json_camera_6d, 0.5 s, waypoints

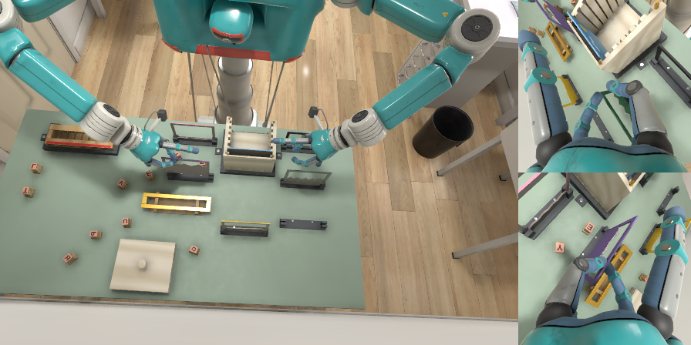R -236 -38 890, 53 35 77, -4 92 -39, 0, tips 0 -5 122, 90 0 114, 0 5 122, -90 0 114. L 102 -51 904, -71 25 66, 4 -92 40, 12, tips 0 12 123, 93 0 111, 0 -13 123, -93 0 111. Base. Camera 957, 8 -38 -92
{"right": {"position": [-0.236, -0.038, 0.890], "rotation": [0.847, -0.174, -0.502, -0.039, 0.922, -0.385], "gripper": 0.000, "thumb": [0.000, -0.005, 0.122], "index": [0.090, 0.000, 0.114], "middle": [0.000, 0.005, 0.122], "ring": [-0.090, 0.000, 0.114]}, "left": {"position": [0.102, -0.051, 0.904], "rotation": [-0.706, -0.306, -0.639, 0.039, -0.917, 0.396], "gripper": 0.012, "thumb": [0.000, 0.012, 0.123], "index": [0.093, 0.000, 0.111], "middle": [0.000, -0.013, 0.123], "ring": [-0.093, 0.000, 0.111]}, "base": [0.000, 0.000, 0.000]}

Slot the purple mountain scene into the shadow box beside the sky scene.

{"right": {"position": [-0.210, -0.077, 0.822], "rotation": [0.847, -0.169, -0.504, -0.050, 0.918, -0.393], "gripper": 0.000, "thumb": [0.000, 0.015, 0.107], "index": [0.079, 0.000, 0.120], "middle": [0.000, -0.023, 0.099], "ring": [-0.079, 0.000, 0.120]}, "left": {"position": [0.183, -0.022, 0.917], "rotation": [-0.745, -0.288, -0.601, 0.040, -0.919, 0.391], "gripper": 0.012, "thumb": [0.000, 0.012, 0.122], "index": [0.096, 0.000, 0.109], "middle": [0.000, -0.013, 0.122], "ring": [-0.096, 0.000, 0.109]}, "base": [0.000, 0.000, 0.000]}
